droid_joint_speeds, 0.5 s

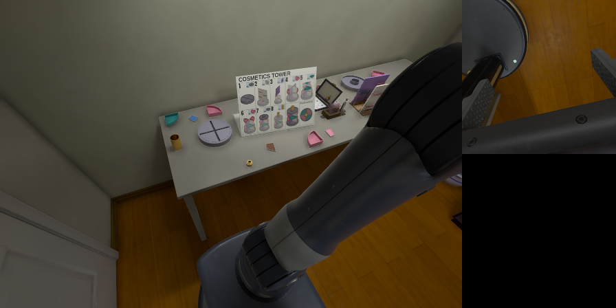R joints 88 24 93 0 62 -88, 72 -405 233, 0 0 -100, 0 -100 0, 110. Torso joints 521. Base. Camera 7 125 760, 57 -24 -78, -39 -92 0

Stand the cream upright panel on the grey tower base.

[0.00, 0.00, 0.00, 0.00, 0.00, 0.00, 0.00, 0.000, 0.095, -0.155, -0.010]
